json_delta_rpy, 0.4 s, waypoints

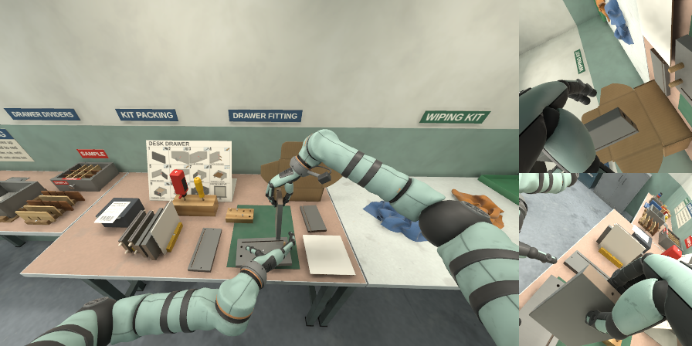R 497 -43 249, -15 1 -99, 2 100 0, 10, tips 13 28 104, 18 50 105, 4 51 105. L 427 -15 159, 93 12 -35, -20 96 -18, 81, tips 13 27 94, 18 -105 94, 3 -106 95. Base. Camera 126 3 630, 81 3 -59, 3 -100 0

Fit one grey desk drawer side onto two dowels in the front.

{"right": {"position": {"x": -25.0, "y": -30.8, "z": 0.0}, "rotation": {"roll": -1.3, "pitch": -7.8, "yaw": 1.8}, "grip": 0.00, "thumb": {"thumb_x": 2.0, "thumb_y": 10.0, "thumb_z": -3.0}, "index": {"index_x": -0.5, "index_y": -7.5, "index_z": -2.5}, "middle": {"middle_x": 0.1, "middle_y": -3.7, "middle_z": -1.4}}, "left": {"position": {"x": -10.6, "y": 19.7, "z": -40.0}, "rotation": {"roll": -7.7, "pitch": 9.0, "yaw": 10.0}, "thumb": {"thumb_x": 0.5, "thumb_y": 0.1, "thumb_z": -0.3}, "index": {"index_x": 0.1, "index_y": -0.2, "index_z": -0.5}, "middle": {"middle_x": 0.1, "middle_y": 0.2, "middle_z": 0.1}}, "base": {"forward": -0.4, "left": -0.6, "turn_left": 0.0}}
